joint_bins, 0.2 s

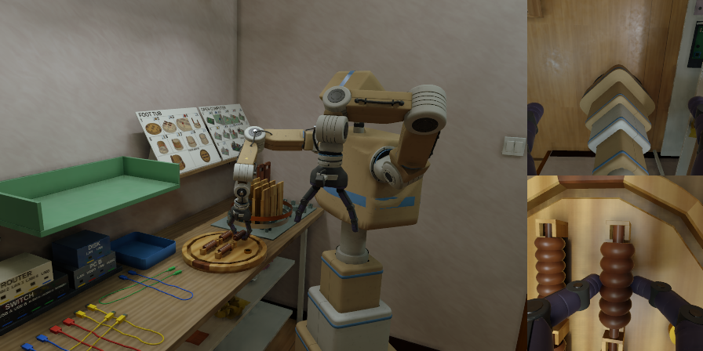R joints 95 17 -125 90 -72 1 27, 391 -276 74, -2 -26 -96, -71 68 -17, 22, tips 0 -19 146, 0 20 146. L joints 158 45 -141 105 -84 41 -88, 335 403 375, 0 0 -100, 77 -64 0, 126, tips 0 75 146, 0 -74 147. Torso joints 556. Base. Camera 766 1232 716, -29 -93 -24, -95 30 2

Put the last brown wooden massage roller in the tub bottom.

128 129 128 129 128 127 128 15 128 128 128 128 128 128 128 128 128 128 128 128 128 255 128 128 128 128 128 128 128 128 128 128
